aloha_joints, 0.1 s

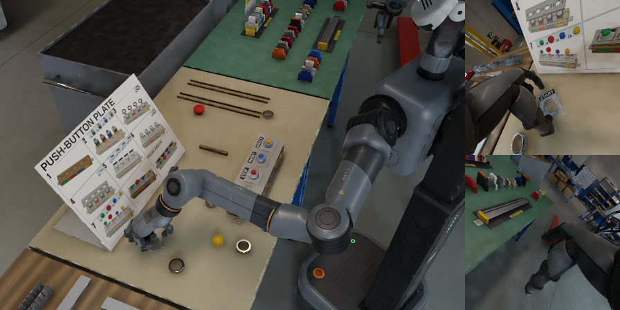R joints 75 120 -71 123 -106 77 -100, 441 -430 152, 0 0 -100, 58 -82 0, 96, tips 17 -13 122, 29 106 123, 6 107 125, -18 107 121. L joints -44 70 33 102 45 -65 66, 333 728 23, 0 -2 -100, -36 -93 2, 39, tips 16 -8 116, 27 -84 117, 6 -44 75, -13 -40 66. Torso joints 617. Base. Camera -302 1004 991, 53 -47 -71, -67 -74 0
[-0.772, 1.228, 0.584, 1.778, 0.793, -1.142, 1.159, 0.41, 0.016, -0.008, 0.116, 0.027, -0.084, 0.117, 0.006, -0.044, 0.075, -0.013, -0.040, 0.066, 1.310, 2.098, -1.247, 2.138, -1.842, 1.346, -1.744, 1.00, 0.017, -0.013, 0.122, 0.029, 0.106, 0.123, 0.006, 0.107, 0.125, -0.018, 0.107, 0.121, 0.617, 0.000, 0.000, 0.000]

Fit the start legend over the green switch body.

[-0.756, 1.228, 0.549, 1.758, 0.786, -1.124, 1.162, 0.41, 0.017, -0.009, 0.115, 0.028, -0.085, 0.117, 0.006, -0.044, 0.074, -0.013, -0.041, 0.066, 1.310, 2.098, -1.247, 2.138, -1.841, 1.345, -1.744, 1.00, 0.017, -0.013, 0.122, 0.029, 0.106, 0.124, 0.006, 0.107, 0.125, -0.018, 0.107, 0.121, 0.617, 0.000, 0.000, 0.000]
